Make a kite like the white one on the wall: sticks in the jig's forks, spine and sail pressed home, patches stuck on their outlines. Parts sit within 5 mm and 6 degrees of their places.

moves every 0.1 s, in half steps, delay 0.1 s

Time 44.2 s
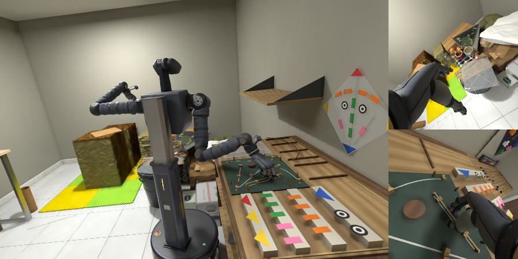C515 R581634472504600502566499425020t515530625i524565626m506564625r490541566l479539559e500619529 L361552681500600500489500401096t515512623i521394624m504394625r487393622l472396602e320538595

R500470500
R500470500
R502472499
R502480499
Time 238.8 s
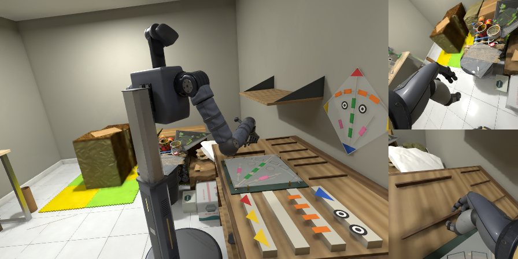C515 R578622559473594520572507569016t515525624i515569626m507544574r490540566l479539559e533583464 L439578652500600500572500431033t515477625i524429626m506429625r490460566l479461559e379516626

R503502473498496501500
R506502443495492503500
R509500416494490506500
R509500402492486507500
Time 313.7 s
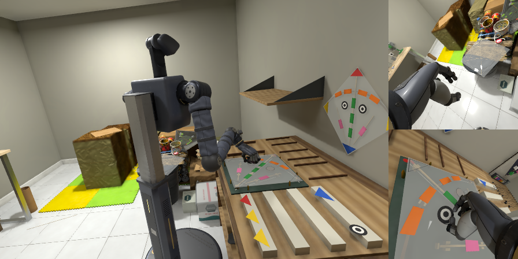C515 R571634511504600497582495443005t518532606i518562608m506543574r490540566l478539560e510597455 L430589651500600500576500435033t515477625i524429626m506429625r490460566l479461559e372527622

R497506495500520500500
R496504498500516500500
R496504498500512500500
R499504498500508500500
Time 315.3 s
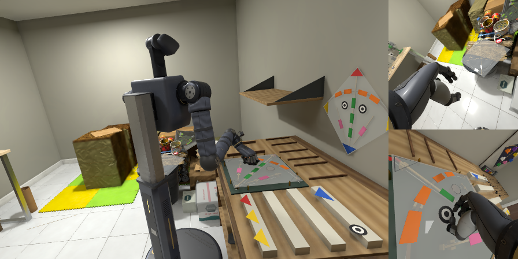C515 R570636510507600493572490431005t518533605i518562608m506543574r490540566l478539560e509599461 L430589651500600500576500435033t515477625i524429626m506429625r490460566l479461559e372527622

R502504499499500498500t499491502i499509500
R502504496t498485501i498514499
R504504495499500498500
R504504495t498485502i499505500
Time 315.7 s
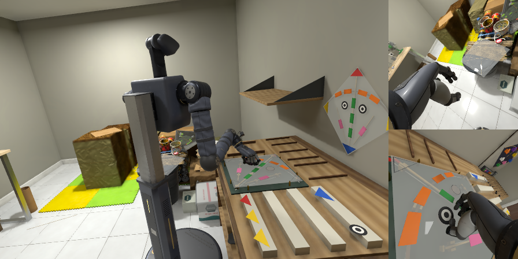C515 R571636509508599493572489431017t516525605i517572608m506543574r490540566l478539560e509599461 L430589651500600500576500435033t515477625i524429626m506429625r490460566l479461559e372527622

R504504495497500499500t500489501
R502506496t501491501i500499500
R504508495i500499500
R504508495t502495500
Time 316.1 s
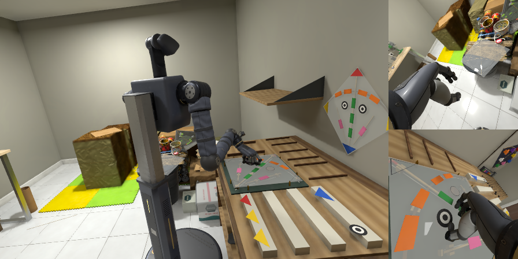C515 R572635508508599492571489431027t516517607i516574608m506543574r490540566l478539560e509599460 L430589651500600500576500435033t515477625i524429626m506429625r490460566l479461559e372527622

R502508496
Rt503498500
Rt503500499
hold
Rt503501499
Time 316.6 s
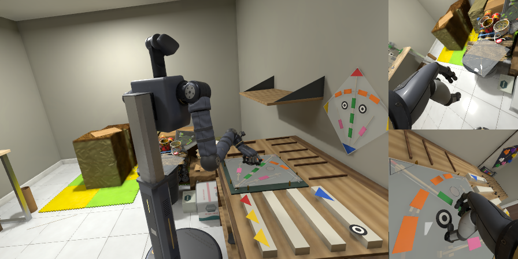C515 R572635508508599492572489431028t517516607i516574608m506543574r490540566l478539560e509599460 L430589651500600500576500435033t515477625i524429626m506429625r490460566l479461559e372527622

R503500498t503501499
R505494497500500500500t502501499
R513494495501500502500t500502499
R517498493504500502500t498502500e499502503
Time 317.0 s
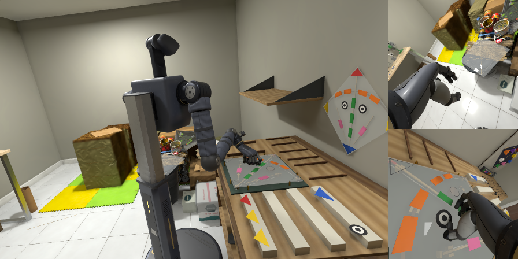C515 R573635508508599492572489431026t520518606i516574608m506543574r490540566l478539560e509599460 L431589651500600500576500435033t515477625i524429626m506429625r490460566l479461559e372527622

R512504493e493502504
R503510498501500502500t498501501e495500503
R500508500
hold
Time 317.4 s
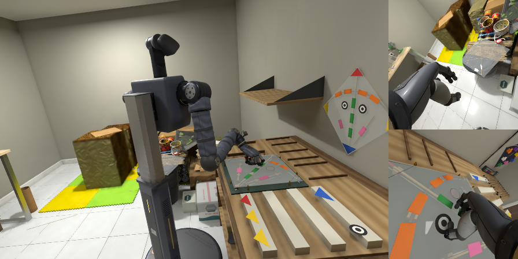C515 R575636507507600494572491431024t518520606i516574608m506543574r490540566l478539560e509599460 L430589651500600500576500435033t515477625i524429626m506429625r490460566l479461559e372527622

R500498500t499500500
R502492503
R512492512
R517498518
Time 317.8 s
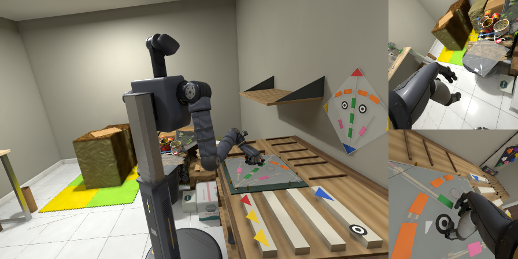C515 R575635507506600494572491431023t516520606i516574608m506543574r490540566l478539560e509599460 L430589651500600500576500435033t515477625i524429626m506429625r490460566l479461559e372527622

R513506513
R503510505
R500508500
R499502498
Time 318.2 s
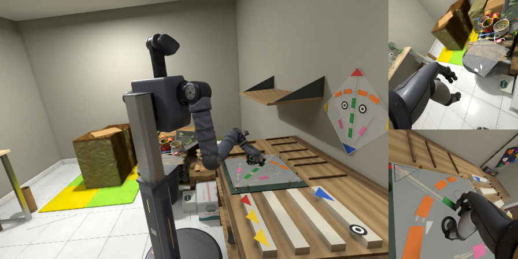C515 R578636510506600494572491431023t516520606i516574608m506543574r490540566l478539560e511599463 L431589651500600500576500435033t515477625i524429626m506429625r490460566l479461559e372527622

R500496500
R504492502t500500501
R512492512
R516498516
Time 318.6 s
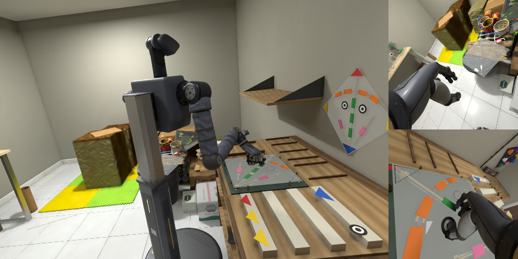C515 R578635510506600494572491431023t516520606i516574608m506543574r490540566l478539560e511599463 L431589651500600500576500435033t515477625i524429626m506429625r490460566l479461559e372527622

R513506513
R505510504
R500508500
hold
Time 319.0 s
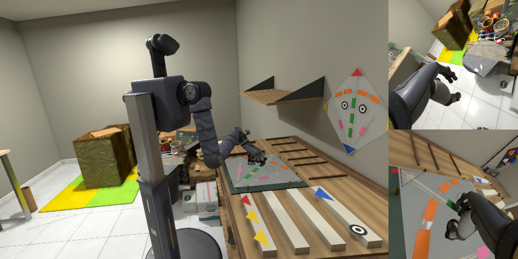C515 R580636512506600494572491431023t516520606i516574608m506543574r490540566l478539560e513600466 L430589651500600500576500435033t515477625i524429626m506429625r490460566l479461559e372527622

R499498498
R496492500
R490492506
R483498510
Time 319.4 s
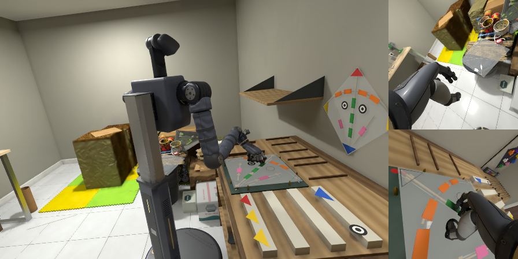C515 R580635512506600494572491431023t516520607i516574608m506543574r490540566l478539560e513600466 L431589651500600500576500435033t515477625i524429626m506429625r490460566l479461559e372527622

R488506507
R494510501
R499508498
hold
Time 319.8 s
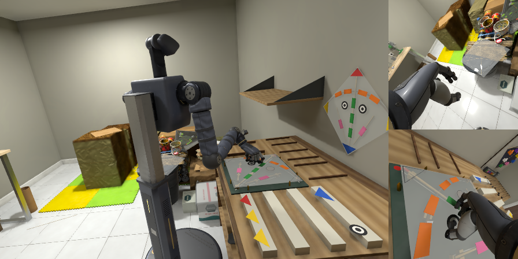C515 R577636514506600494572491431023t516520606i516574608m506543574r490540566l478539560e512600467 L430589651500600500576500435033t515477625i524429626m506429625r490460566l479461559e372527622

R499498498
R496492498e506500494
R491492493
R484496489
R488500491
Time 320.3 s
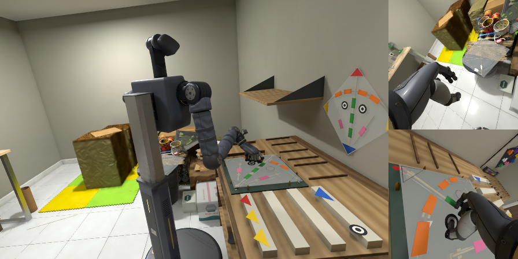C515 R576635513506600494572491431023t516520607i516574608m506543574r490540566l478539560e512600466 L431589651500600500576500435033t515477625i524429626m506429625r490460566l479461559e372527622

hold
R500500500
hold
R500502500
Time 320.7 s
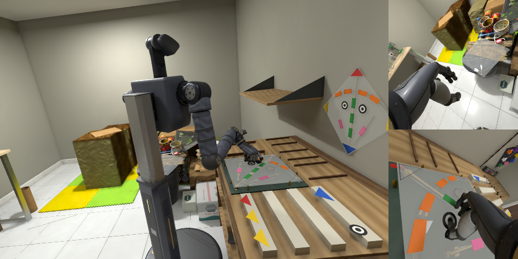C515 R575635512506600494572491431023t516520607i516574608m506543574r490540566l478539560e511600465 L430589651500600500576500435033t515477625i524429626m506429625r490460566l479461559e372527622

R500506500
R499510498
R499508498
hold
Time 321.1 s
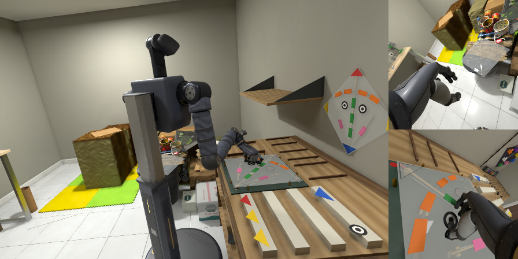C515 R575636512506600494572491431023t516520606i516574608m506543574r490540566l478539560e510600465 L430589651500600500576500435033t515477625i524429626m506429625r490460566l479461559e372527622

R499498498
R498492497
R496492489
R492498482
R492506486
